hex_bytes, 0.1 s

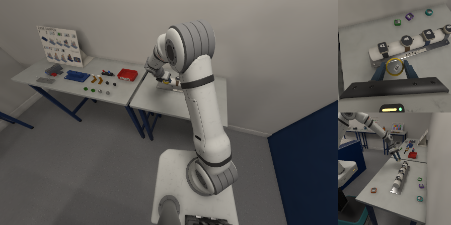R -20 545 647, 31 83 46, 88 -7 -47, 50. Camera 679, 0 83 56, 100 0 0

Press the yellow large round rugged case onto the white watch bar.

83480C80E7768258C1AC3
